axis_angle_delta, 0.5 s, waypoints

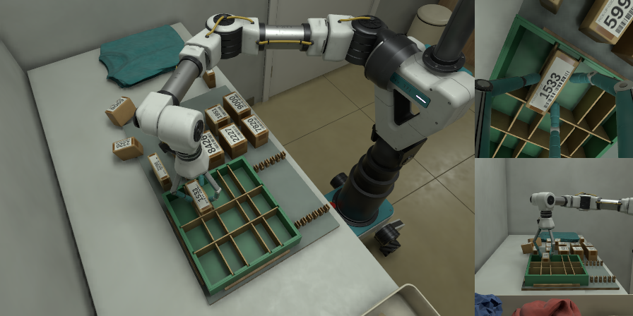R 633 -135 79, -2 0 -100, -100 -1 2, 50, tips 0 -30 201, 27 18 200, -27 18 200. Base. Camera 751 301 875, -28 -50 -82, -87 50 -1

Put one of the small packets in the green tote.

position: -1.0 -4.6 4.4; gripper: 7.1; thumb: 0.0 -1.2 -0.1; index: 0.9 0.3 0.0; middle: -0.9 0.3 0.0
base: 0.0 0.1 0.0
